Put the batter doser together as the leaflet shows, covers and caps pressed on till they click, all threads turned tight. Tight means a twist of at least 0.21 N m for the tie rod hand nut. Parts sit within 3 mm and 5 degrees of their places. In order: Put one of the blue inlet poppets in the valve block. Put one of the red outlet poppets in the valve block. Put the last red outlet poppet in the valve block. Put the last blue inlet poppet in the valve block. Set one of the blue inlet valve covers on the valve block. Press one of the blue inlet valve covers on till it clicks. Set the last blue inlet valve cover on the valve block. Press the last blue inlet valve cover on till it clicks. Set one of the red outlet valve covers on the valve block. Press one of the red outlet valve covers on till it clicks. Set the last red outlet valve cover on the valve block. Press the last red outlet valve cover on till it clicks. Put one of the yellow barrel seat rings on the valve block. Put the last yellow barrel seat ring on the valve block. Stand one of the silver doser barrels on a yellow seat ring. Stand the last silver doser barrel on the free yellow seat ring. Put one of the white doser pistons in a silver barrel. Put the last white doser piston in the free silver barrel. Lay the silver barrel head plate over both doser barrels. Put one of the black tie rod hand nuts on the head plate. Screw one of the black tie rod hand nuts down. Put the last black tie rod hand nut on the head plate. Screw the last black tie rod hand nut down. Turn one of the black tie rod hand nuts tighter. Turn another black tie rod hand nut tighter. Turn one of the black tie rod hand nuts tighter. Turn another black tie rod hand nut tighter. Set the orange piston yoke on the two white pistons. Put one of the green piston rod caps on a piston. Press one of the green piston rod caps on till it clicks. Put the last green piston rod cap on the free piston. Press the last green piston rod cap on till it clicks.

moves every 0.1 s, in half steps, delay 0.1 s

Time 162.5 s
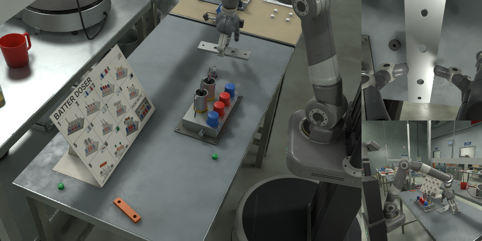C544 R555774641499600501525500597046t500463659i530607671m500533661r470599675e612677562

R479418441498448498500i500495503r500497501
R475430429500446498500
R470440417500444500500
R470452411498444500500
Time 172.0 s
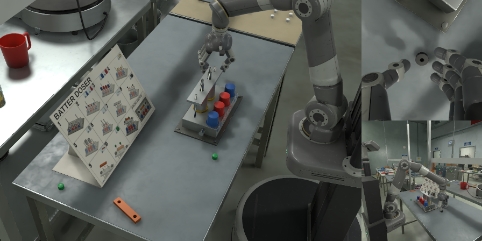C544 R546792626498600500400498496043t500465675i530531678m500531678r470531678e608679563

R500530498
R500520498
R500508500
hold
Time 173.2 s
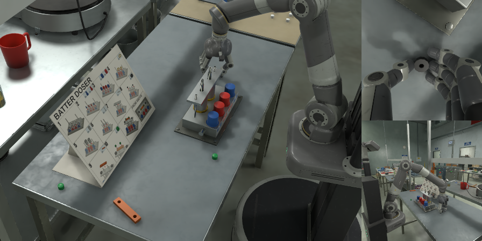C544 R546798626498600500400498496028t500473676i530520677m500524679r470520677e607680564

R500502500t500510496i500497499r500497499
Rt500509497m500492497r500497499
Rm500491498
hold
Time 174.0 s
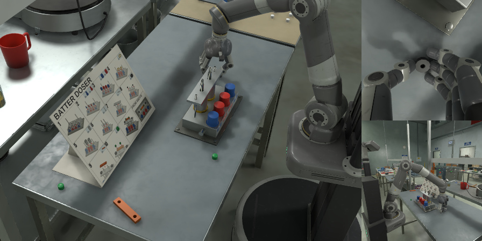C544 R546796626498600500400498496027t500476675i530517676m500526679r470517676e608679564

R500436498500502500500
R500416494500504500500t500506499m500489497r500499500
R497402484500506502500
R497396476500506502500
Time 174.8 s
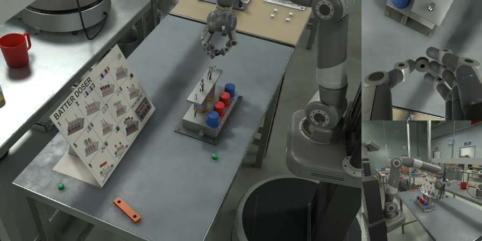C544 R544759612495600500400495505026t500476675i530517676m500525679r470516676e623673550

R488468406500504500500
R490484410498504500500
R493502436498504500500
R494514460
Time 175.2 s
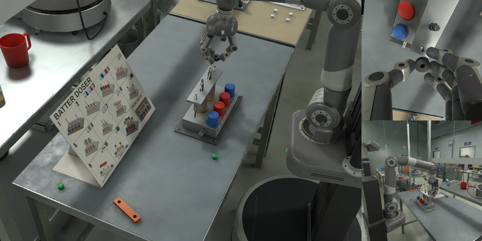C544 R542755594494600501401494508026t500476675i530517676m500525679r470516676e630672543

R497512482
hold
hold
hold
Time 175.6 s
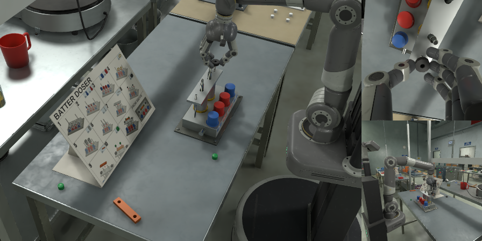C544 R542756592494600500401494508026t500476675i530517676m500525679r470516676e631672543

R500506500500500502500
R500510500
R500510502500500502500t500507498i500499500m500488496r500499500
R500512502
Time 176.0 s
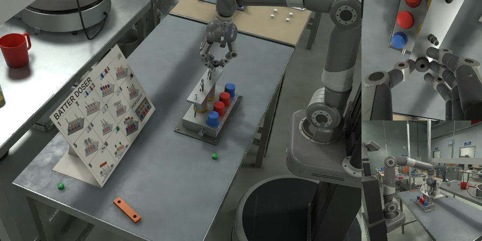C544 R542758592493600500401493508026t500476675i530517676m500525679r470516676e631672543

R500514500
R500514500
R500514500
R500512500
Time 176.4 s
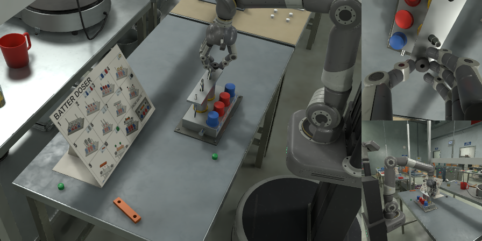C544 R542762592493600500401493508026t500476675i530516676m500525679r470516676e630672543

R500508500
R500504500500504500500
R500502500500522500500
R500504500500542500500
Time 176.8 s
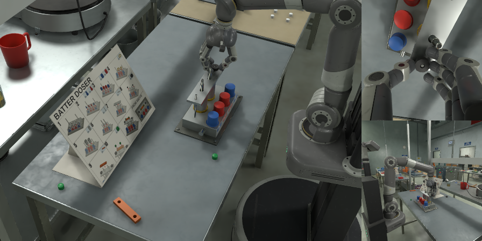C544 R542762592493600501402493520026t500476675i530516676m500525679r470516676e630672543

R500502498500552500500
R500502498500554500500
R500504500500554500500
R500502500500548500500
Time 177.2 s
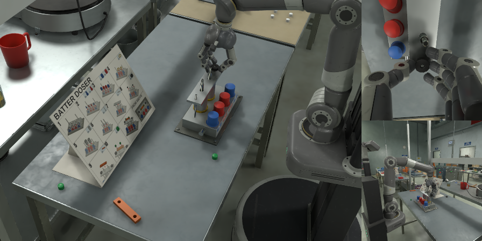C544 R542762591494600504418493557026t500476675i530516676m500525679r470516676e631672543

R500502500500530500500
hold
hold
Rt500505498m500491497
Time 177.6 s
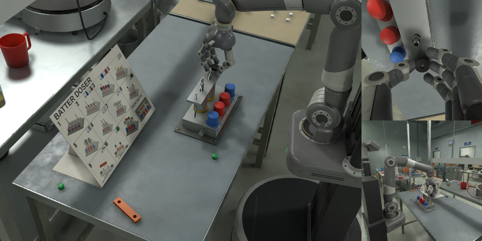C544 R542762591494600504423493564028t500475675i530516676m500526679r470516676e631672543

Rt500502499m500497499
Rt500499500i500501500m500501500r500501500
Rt500498500i500503500m500502500r500502500
Rt500496500i500504500m500503500r500504500
Rt500495500i500505500m500504500r500505500
Rt500494500i500508501r500509501
R500500500t500497500i500508501m500501499r500509501
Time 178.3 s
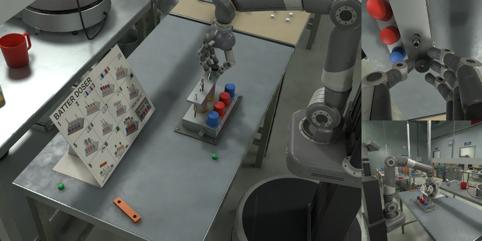C544 R542763591494600504423493564037t500470675i530523677m500530679r470522677e631672543

Rr500507501
Ri500504501r500504501
R500500504m500499500r500502501
R499500528498500496500
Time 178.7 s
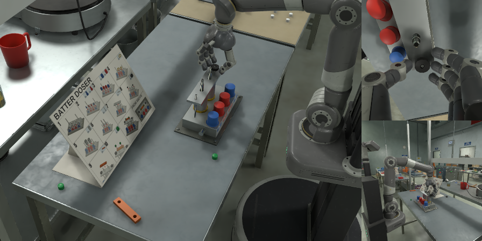C544 R542763592494600504423493564037t500469675i530527678m500529678r470528678e631672543

R496500546494500494500
R470500505i500501500
R452498452500500498500t500502500
R477500431t500507499
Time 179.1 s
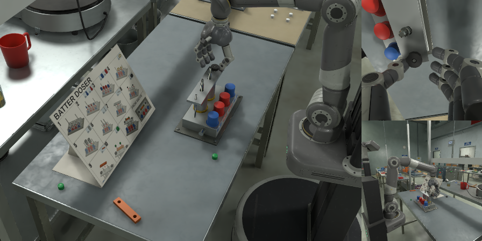C544 R536762590498600502423497564041t500464676i530528678m500528678r470528678e624673546

R522502453t500510499
R558498507t500504500
R556498552t500501500
R519502563
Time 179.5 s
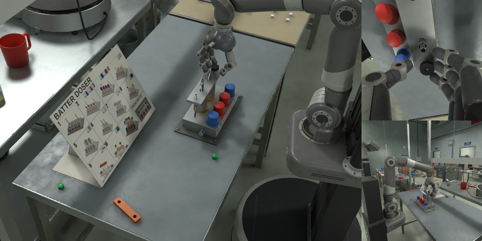C544 R545763592497600502423496564041t500470676i530529678m500534679r470529678e631672543

R474500545m500493499
R442502493m500498500
R441500445
R477498429t500506499
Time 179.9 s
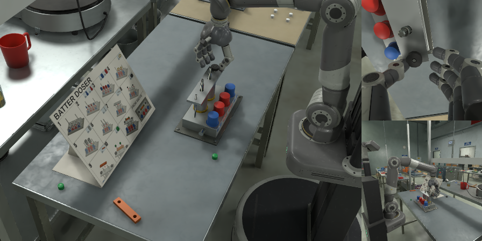C544 R537762590498600502423497564041t500464677i530529678m500528678r470529678e624673546

R522502453t500509498
R558498509t500504499
R558498553t500501500
R519502565m500494498
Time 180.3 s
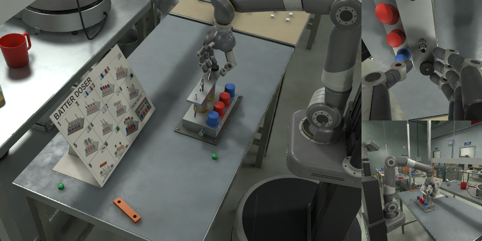C544 R545763592497600502423496564041t500470676i530529678m500534680r470529678e631672543

R472500543
R442502493
R443500444
R477498431t500507499
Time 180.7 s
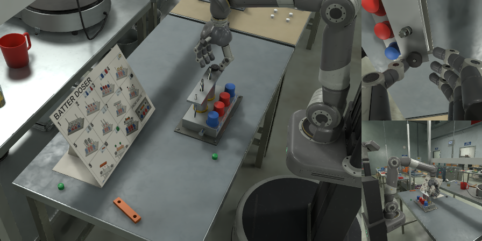C544 R538762592498600501423498564043t500462677i530529678m500528678r470529678e624673546

R522502455t500509498
R558498509t500504499
R558498553t500501499
R519504565
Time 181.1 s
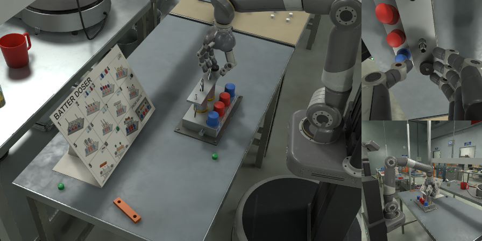C544 R545762592497600502423497564041t500470676i530529678m500534679r470529678e631672543

R474500545t500499500m500494499
R442500491
R443500444m500500501
R477500431t500506499
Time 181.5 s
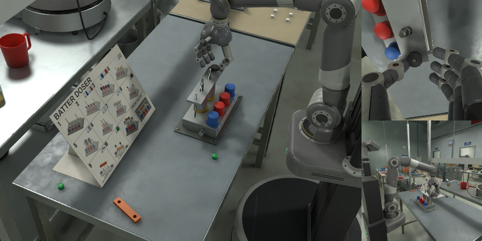C544 R538762592498600501423498564043t500462677i530529678m500528678r470529678e624673546

R522504455t500509499
R558498509t500504500
R558498553m500500499
R519502563m500494498
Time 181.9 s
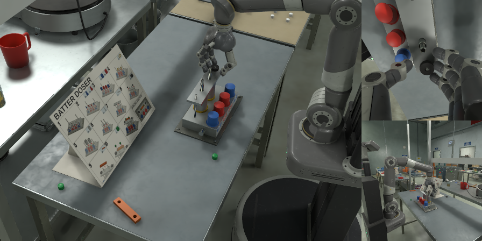C544 R545763592497600502423497564041t500470676i530529678m500534680r470529678e631672543

R472500543t500499500m500494498
R442500493
R442500447
R477500431t500507499m500500501
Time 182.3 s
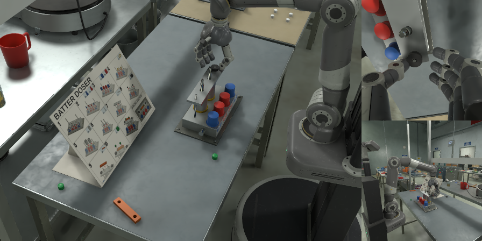C544 R536762590498600502423497564041t500464677i530529678m500528678r470529678e624673546

R524502455t500510498
R560498509t500504499
R558498553t500501500
R517502563m500494498
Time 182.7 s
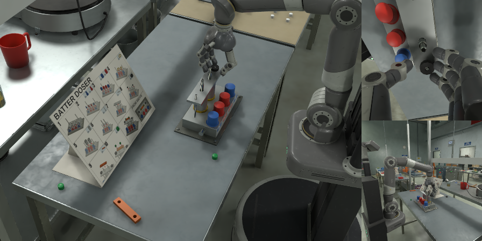C544 R546762592497600502423496564041t500470676i530529678m500534680r470529678e631672543

R472500543m500493498
R442502493m500498499
R441500445
R477500431
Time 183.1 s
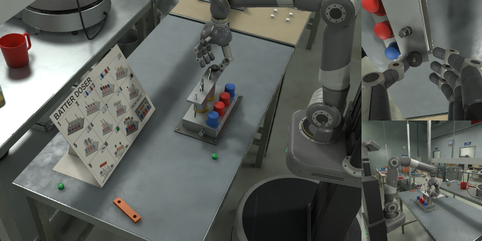C544 R538762592498600501423498564043t500462677i530529678m500528678r470529678e624673546

R524504455t500509498
R560498509t500504499
R556498554
R517502563t500500501
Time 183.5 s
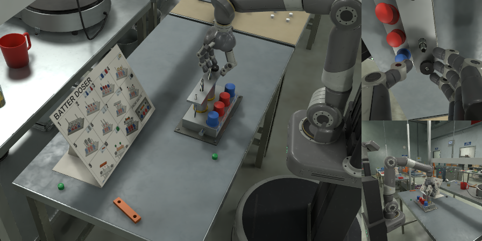C544 R545763592497600502423497564041t500470676i530529678m500534679r470529678e631672543

R472500543t500499500m500494499
R444500492m500498500
R443500444
R477498429t500506499m500501500
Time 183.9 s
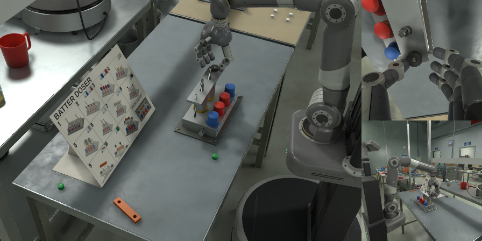C544 R537762590498600502423497564041t500464677i530529678m500528678r470529678e624673546

R522502455t500510498m500501500
R558498509t500504499
R558498553
R519502563m500494498
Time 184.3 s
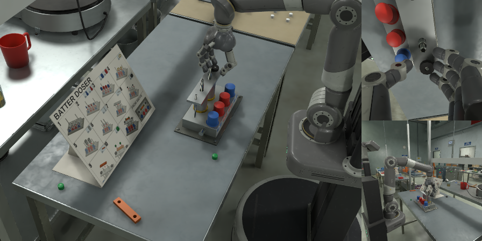C544 R546762594497600502423497564039t500470675i530530678m500532679r470529678e631672543

R472500543m500493498
R442502493m500498500
R444500450
R478498457
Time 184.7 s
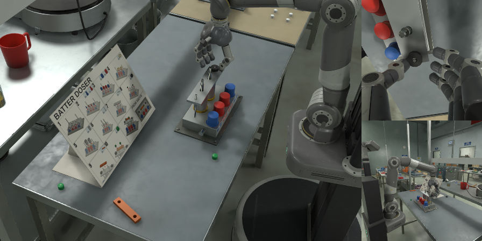C544 R538762592498600501423498564044t500462677i530529678m500528678r470529678e624673546

R522502493t500510499
R534500510t500507499
hold
Rt500501500
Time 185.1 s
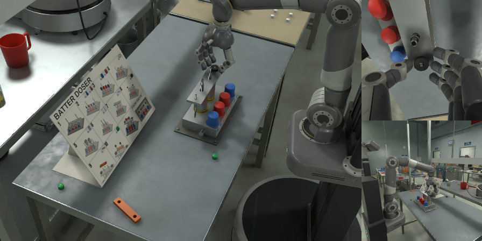C544 R541763592498600502423497564035t500471675i530529678m500529678r470529678e628672544

Rt500499500
R502498504t500498500
R501500526
R500500542
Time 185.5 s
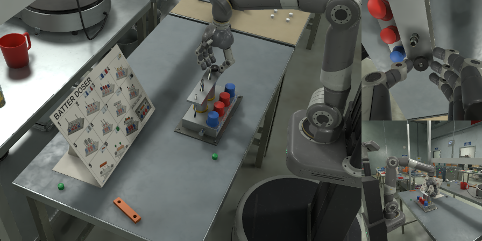C544 R542762594498600502423497564037t500469676i530529678m500529678r470528678e627672545

R474500503
R454500452t500503500
R477500433t500507499
R524502455t500510499
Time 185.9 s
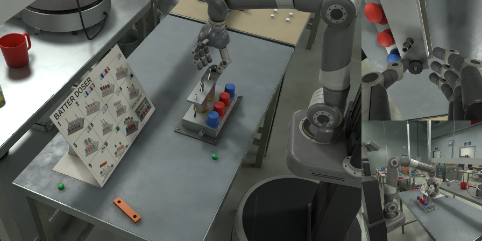C544 R537763588498600502423497564039t500466676i530529678m500529678r470529678e625672545

R558498507t500504499
R556498552t500501500
R517502563
R472500543m500493498
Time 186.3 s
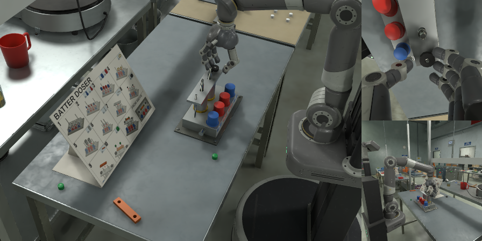C544 R546762596497600502423497564037t500470676i530530678m500530679r470529678e630672544

R442502491m500498499
R444500450
R480500457
R522504495t500510498
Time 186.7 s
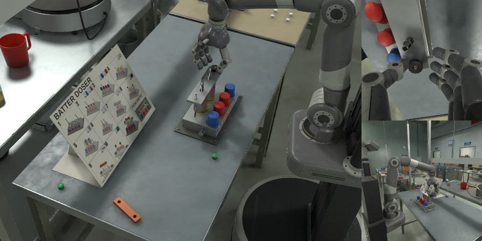C544 R537763590498600502423497564039t500466677i530529678m500528678r470529678e625672545

R534498510
Rt500505499
Rt500501500
Rt500499500
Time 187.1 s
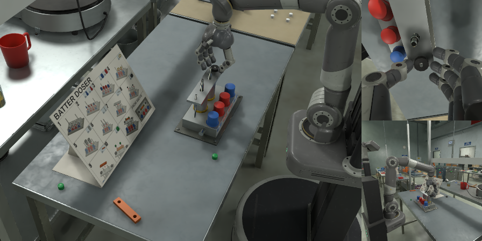C544 R541762592498600502423497564034t500471675i530529678m500528678r470529678e628672544

R500498500
R500488500t500498500
R500474500
R500458500
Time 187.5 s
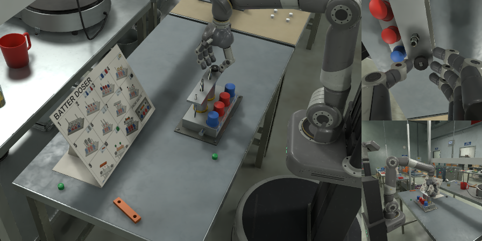C544 R541759592498600502423497564036t500469676i530529678m500528678r470529678e628672544

R500446500
R500440500
R500442500
R500454500
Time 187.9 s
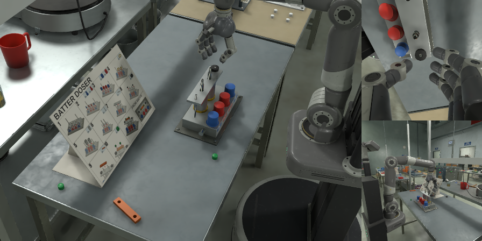C544 R541747592497600502423497564036t500469676i530529678m500528678r470528678e630672543

R500468500
R500484500
hold
hold
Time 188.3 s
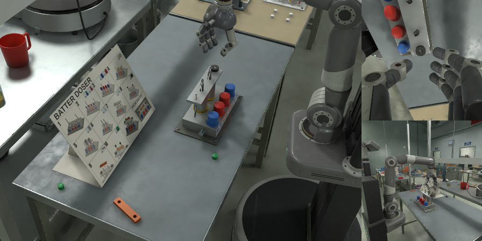C544 R541742592498600502423497564036t500469676i530529678m500528678r470528678e630672543

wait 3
B501500501
B502500502
B504500502
B505500503
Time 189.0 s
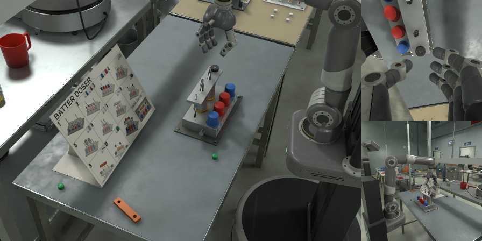C544 R541742592498600502423497564036t500469676i530529678m500528678r470528678e629672543

B506500504
B506500504
B507500504
B508500505
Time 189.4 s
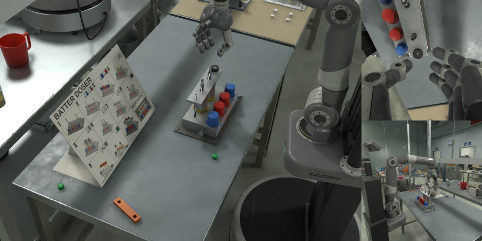C544 R537743591498600502422497563036t500469676i530529678m500528678r470528678e626672544

B509500506
B510500506
B510500506
B510500506
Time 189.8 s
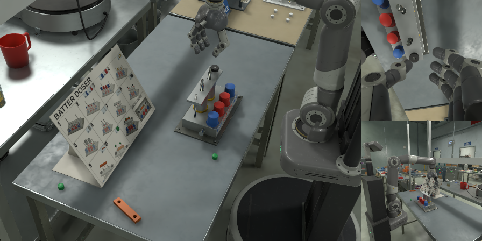C544 R532743590498600502421497561036t500469676i530529678m500528678r470528678e622672544

B510500506
B510500506
B510500506
B510500505
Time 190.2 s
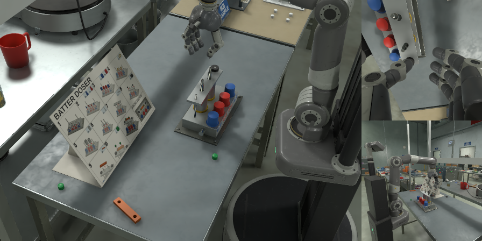C544 R527743589498600502420497560036t500469676i530529678m500528678r470528678e617672545

B510500505
B509500505
B508500505
B507500504
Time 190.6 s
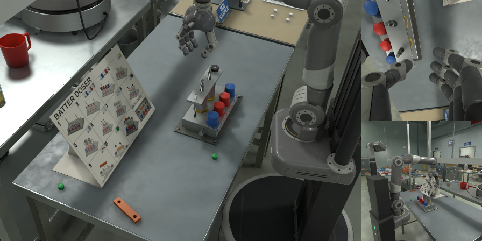C544 R522743588498600502419497559036t500469676i530529678m500528678r470528678e613672545

B507500503
B506500503
B505500503
hold
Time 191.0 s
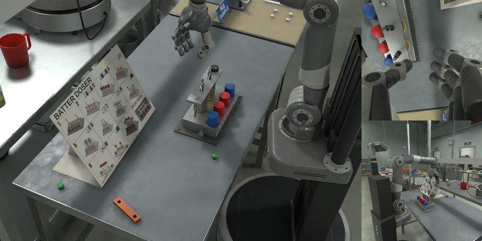C544 R519743587498600502419497558036t500469676i530529678m500528678r470528678e610672545

B502500501
hold
hold
hold
